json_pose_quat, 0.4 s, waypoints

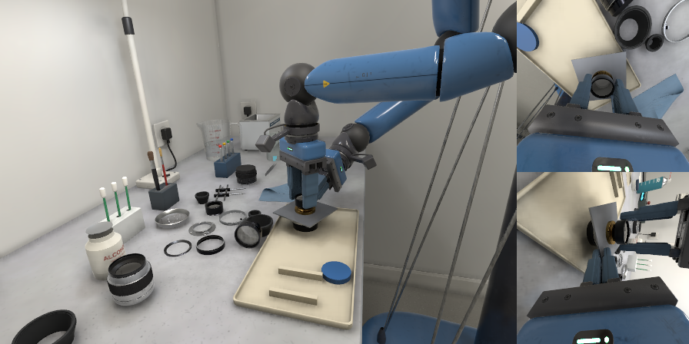R 402 -80 42, 69 57 -44, 34 28 90, 7. L 427 -27 72, 0 0 -100, 35 -94 0, 41. Base. Camera 544 517 330, -5 -94 -33, -99 8 -7
{"right": {"position": [0.402, -0.080, 0.042], "rotation": [0.224, 0.359, 0.769, 0.478], "gripper": 0.007}, "left": {"position": [0.427, -0.027, 0.072], "rotation": [0.000, -0.984, -0.179, 0.000], "gripper": 0.041}, "base": [0.000, 0.000, 0.000]}

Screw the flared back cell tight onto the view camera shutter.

{"right": {"position": [0.402, -0.081, 0.040], "rotation": [0.223, 0.360, 0.773, 0.473], "gripper": 0.000}, "left": {"position": [0.426, -0.031, 0.070], "rotation": [0.000, -0.981, 0.194, -0.001], "gripper": 0.056}}
